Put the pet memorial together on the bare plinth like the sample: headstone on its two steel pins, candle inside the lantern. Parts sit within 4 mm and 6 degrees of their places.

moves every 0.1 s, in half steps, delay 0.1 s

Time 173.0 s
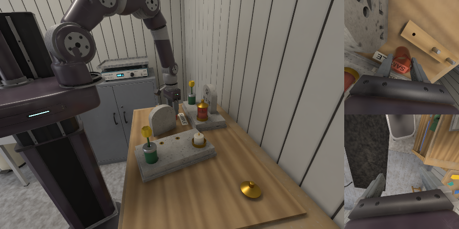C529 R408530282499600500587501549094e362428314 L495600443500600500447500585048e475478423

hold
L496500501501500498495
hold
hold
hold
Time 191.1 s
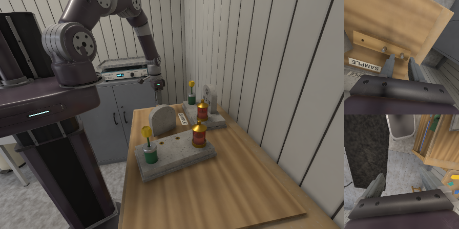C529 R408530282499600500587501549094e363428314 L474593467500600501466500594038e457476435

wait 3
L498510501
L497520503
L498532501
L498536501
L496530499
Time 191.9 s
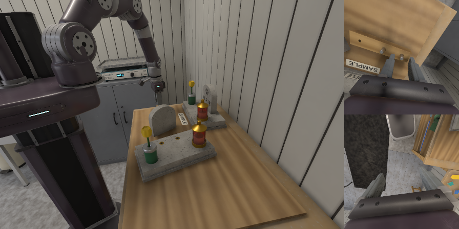C529 R408530282499600500587501549094e363428314 L474598467500600500466500594038e458480437

L496520501
hold
hold
hold
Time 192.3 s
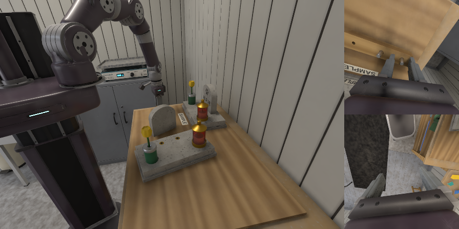C529 R408530282499600500587501549094e363428314 L474602467500600500466500594038e458483437

L498500499498500499469
hold
hold
hold
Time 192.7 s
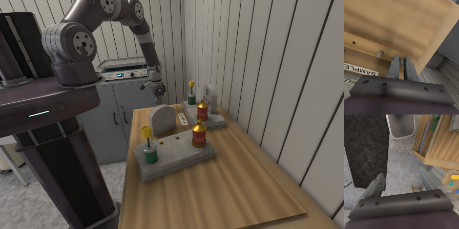C529 R408530282499600500587501549094e363428314 L474602467500600500466500594009e458483437

hold
L498500501501500498497
hold
L496500501500500500500
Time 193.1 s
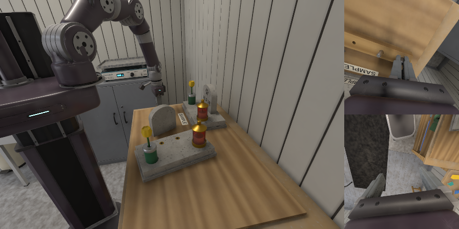C529 R408530282499600500587501549094e363428314 L475602467501600500466500594009e458483437

hold
hold
L498482499
L498460499
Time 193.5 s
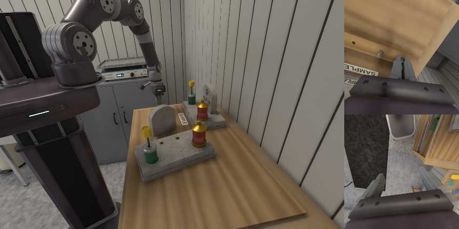C529 R408530282499600500587501549094e363428314 L474600467500600500466500594009e458482437

L496430499
L498408493
L506402471
L515408446
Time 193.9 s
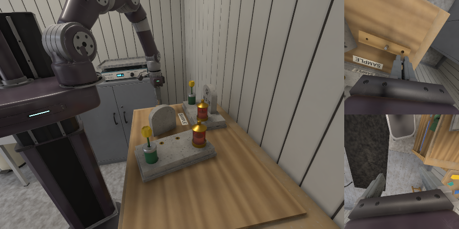C529 R408530282499600500587501549094e363428314 L475583464501600501466500594009e456467431

L521422427
L524432415
L525438410
L526440408
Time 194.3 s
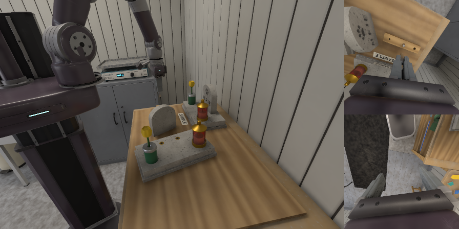C529 R408530282499600500587501549094e363428314 L480570450500600501466499594009e457455420

L524440407
L525444405
L528456402
L529472398
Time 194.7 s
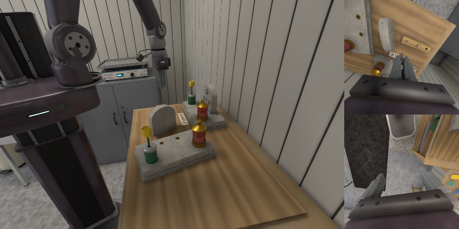C529 R408530282499600500587501549094e363428314 L486558430500600501466499594009e456444404

L529500398
L528526400
L526554408
L523572417498502499500
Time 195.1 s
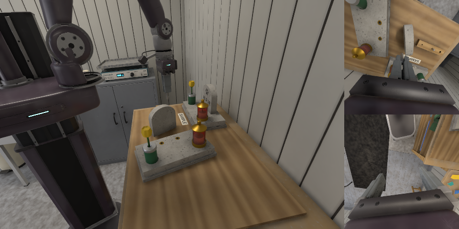C529 R408530282499600500587501549094e362428314 L493559409500600501466499594009e459441393

L520582422e587560479
L519584426e589566473
L517580432e581568469
L515574440
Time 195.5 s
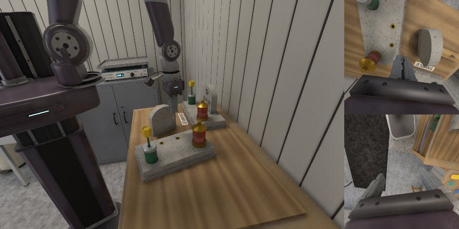C529 R408530282499600500587501549094e363428314 L498576394499600501466499594009e473450388

L510554457
L506534473
L499516487
hold
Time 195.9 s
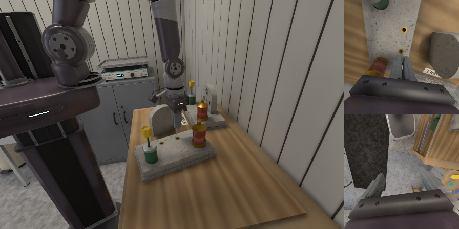C529 R408530282499600500587501549094e362428314 L501586385500600500466500594009e482460383

hold
hold
hold
hold
hold
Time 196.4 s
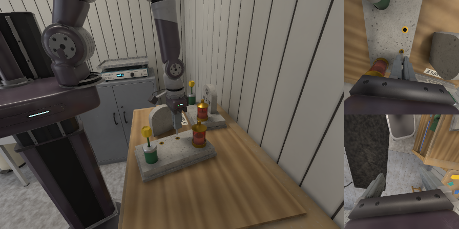C529 R408530282499600500587501549094e362428314 L501586385500600500466500594009e482460383

L496510501
L496522501
L498524501
L500516500
L498514499
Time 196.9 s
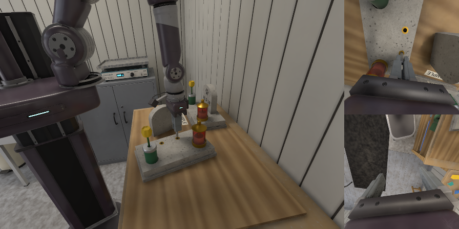C529 R408530282499600500587501549094e362428314 L501590385500600500466500594009e485464383

L496514501
L494522500
L496528501
L498526501
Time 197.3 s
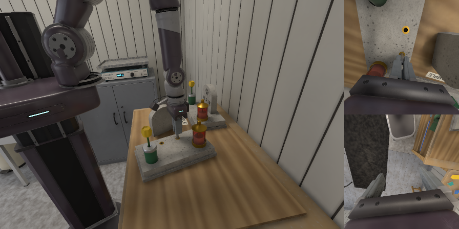C529 R408530282499600500587501549094e362428314 L501594385500600500466500594009e487468383

L498520501
L496510501
hold
hold
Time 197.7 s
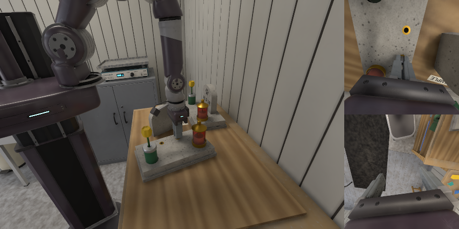C529 R408530282499600500587501549094e362428314 L501598385500600500466500594009e488471383

hold
hold
L498500501500500500514
hold
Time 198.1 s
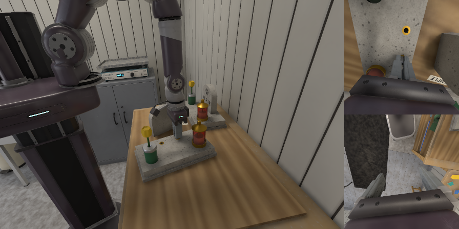C529 R408530282499600500587501549094e362428314 L501598385500600500466500594018e488471383

L496500501
hold
hold
hold
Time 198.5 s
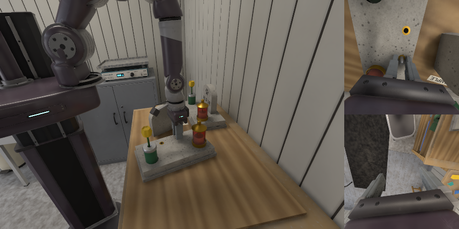C529 R408530282499600500587501549094e362428314 L501598385500600500466500594023e488471383

hold
hold
L498498501
hold
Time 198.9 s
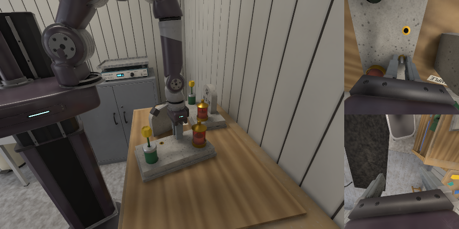C529 R408530282499600500587501549094e362428314 L501598385500600500467500594023e488471383

hold
hold
L498496501
L498482501
L496464505
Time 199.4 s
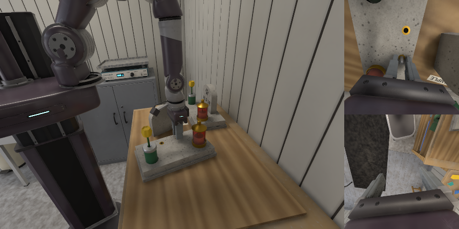C529 R408530282499600500587501549094e362428314 L501597385500600500466500594023e487470383

L491440518
L483422537
L475422558
L471428575
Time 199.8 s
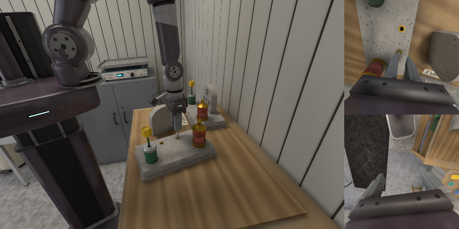C529 R408530282499600500587501549094e362428314 L499584390500600501467500594023e478457387

L468436584
L469442589
L465460594500498500500
L461478601
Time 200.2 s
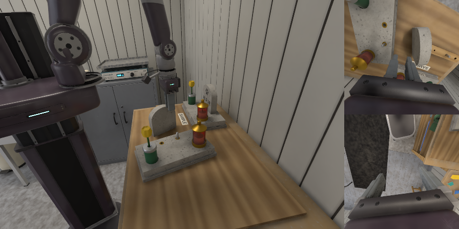C529 R408530282499600500587501549094e362428314 L493571407501600500466500594023e467448397

L460496605
L461512603499500502515
L462536597
L466554592
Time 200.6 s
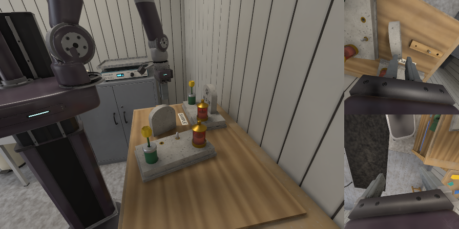C529 R408530282499600500587501549094e362428314 L486571428501600499466501594038e462451410

L465568586
L468570578
L470570570
L474564561
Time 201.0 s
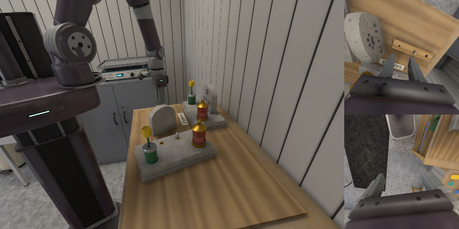C529 R408530282499600500587501549094e362428314 L480583443500600499466501594038e462461422

L481550546
L487532530
L492516514
hold
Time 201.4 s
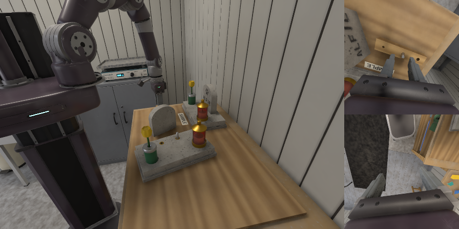C529 R408530282499600500587501549094e363428314 L477593453500600499466501594038e461471430

hold
hold
hold
hold
hold
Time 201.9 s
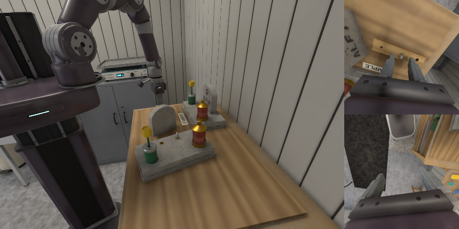C529 R408530282499600500587501549094e362428314 L476594453500600500466500594038e461472430

L498510499
L498520499
L498532499
L498536501
L498528501
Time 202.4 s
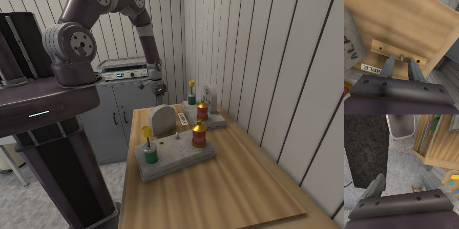C529 R408530282499600500587501549094e362428314 L477598453500600500466500594038e462477432

L496518501
L496508501
hold
hold
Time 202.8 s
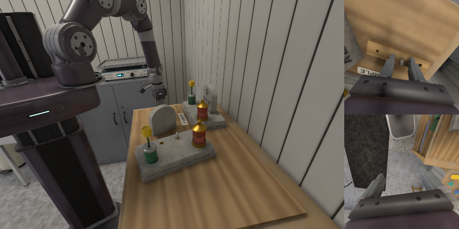C529 R408530282499600500587501549094e362428314 L477602453500600500466500594038e462479432

L498500501501500498469
hold
hold
L496500499
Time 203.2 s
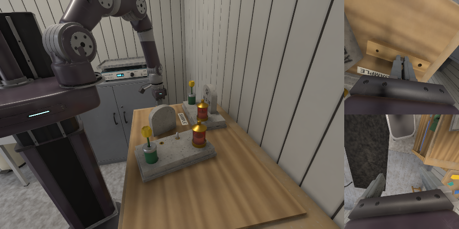C529 R408530282499600500587501549094e362428314 L477602453500600500466500594009e462479432

hold
L496500499500500500497
hold
hold
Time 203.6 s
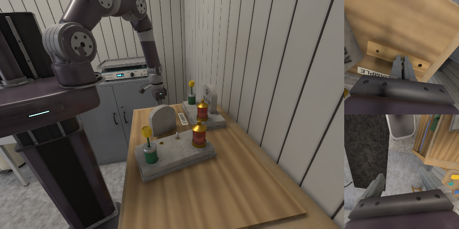C529 R408530282499600500587501549094e362428314 L477602453500600500466500594009e462479432

L498484501
L498462501
L498434501
L497412497
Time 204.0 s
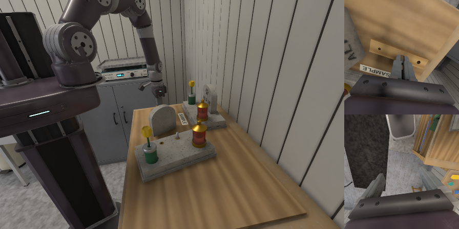C529 R408530282499600500587501549094e362428314 L477594453500600500466500594009e461472430

L497402481
L501406461
L504414441
L506422429498500501500
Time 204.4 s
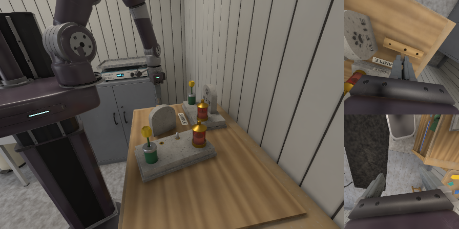C529 R408530282499600500587501549094e363428314 L477577448501600501466499594009e458459423

L503426422
L504428420
L504432418
L504440414
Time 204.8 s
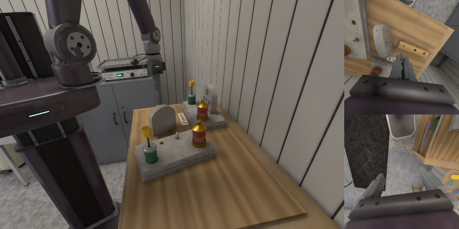C529 R408530282499600500587501549094e362428314 L479560429500600501466499594009e453442403

L506460406
L508484398
L507516400
L505542408
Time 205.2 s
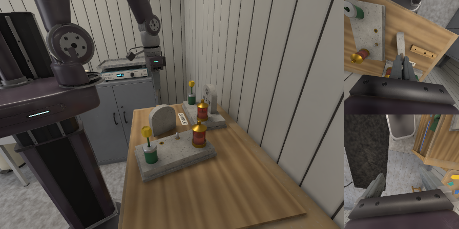C529 R408530282499600500587501549094e362428314 L481555411500600501466499594009e451437392

L504562414
L503572422
L502578426
L502580428
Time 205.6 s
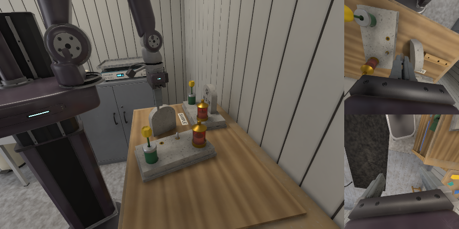C529 R408530282499600500587501549094e362428314 L483568394499600500466500594009e460442388

L500576434
L499570444
L499552460
L497530474
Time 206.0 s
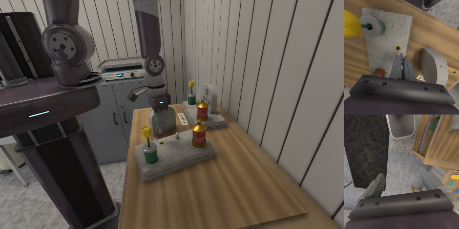C529 R408530282499600500587501549094e362428314 L485583381499600500466500594009e472455381

L497514489
hold
hold
hold
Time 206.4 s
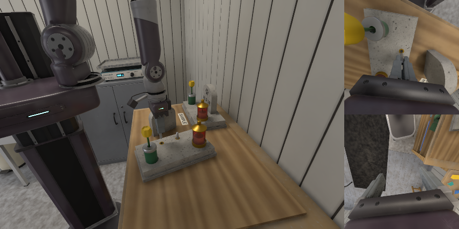C529 R408530282499600500587501549094e362428314 L485586379500600500466500594009e471459378

hold
L494500500500502500500
hold
L494502500
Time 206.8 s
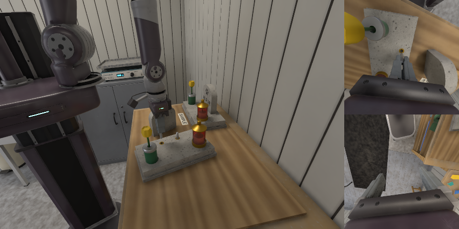C529 R408530282499600500587501549094e362428314 L485586379500600500467500594009e472459378

hold
hold
L494514500
L494526498
L494526498
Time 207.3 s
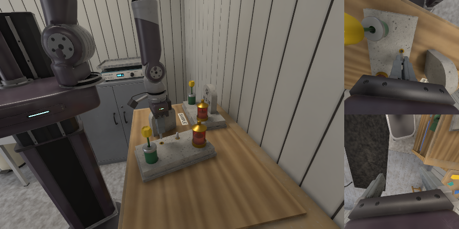C529 R408530282499600500587501549094e362428314 L485588379500600500467500594009e472462378

L494520500
L494516500
L494516500
L496522501
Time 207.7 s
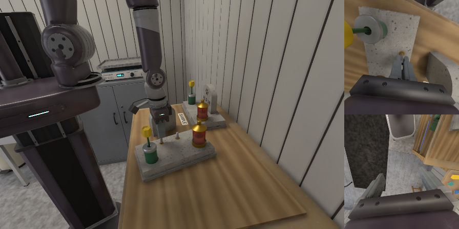C529 R408530282499600500587501549094e362428314 L485591379500600500467500594009e472465378

L496530501
L494528500
L494520500
L494510500
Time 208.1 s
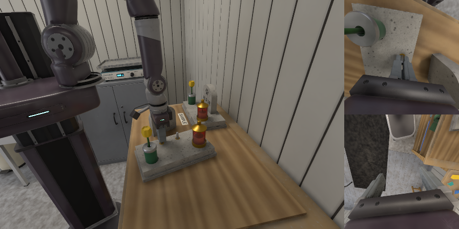C529 R408530282499600500587501549094e362428314 L485597379500600500467500594009e472471378

hold
hold
hold
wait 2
L494502500
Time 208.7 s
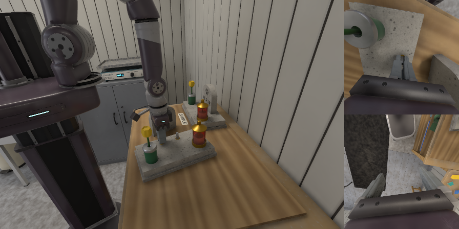C529 R408530282499600500587501549094e362428314 L485598379500600500467500594009e472471378

hold
hold
L494502500500500500514
hold
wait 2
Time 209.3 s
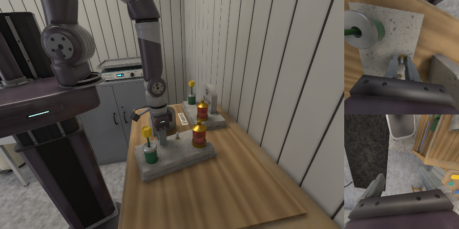C529 R408530282499600500587501549094e362428314 L485598378500600500467500594023e473471378

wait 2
L493498502
L495484503
L495464505498498499500
L494440521498494499500
